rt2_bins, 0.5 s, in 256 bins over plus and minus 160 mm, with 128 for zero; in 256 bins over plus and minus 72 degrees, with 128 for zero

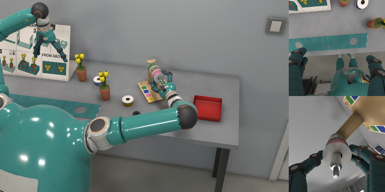R 606 -301 125, 77 63 0, -45 55 -71, 50, tips 0 -34 145, 12 34 146, -12 32 146. L 408 163 289, 0 0 -100, 0 -100 0, 126, tips 0 75 145, 12 -74 147, -12 -74 147. Base. Camera -768 -719 1272, 70 25 -66, 32 -95 -2

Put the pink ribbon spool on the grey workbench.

0 107 111 128 128 128 128 185 128 128 128 128 128 128 128 128 128 128 128 128 128 128 128 0 128 128 128 128 128 128 128 128 128 128 128 128
